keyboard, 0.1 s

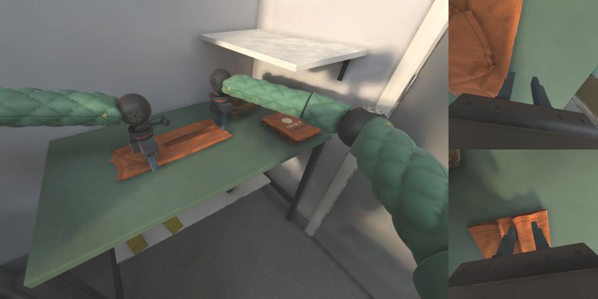R -12 466 740, 1 100 0, 58 -1 -82, 34. L -247 452 467, 0 100 -1, 58 -1 -81, 34. Base. Head 3 39. Camera 509, 0 64 77, 100 0 0

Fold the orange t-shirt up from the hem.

R> s1 e1 L> a1 r1 w5 e1
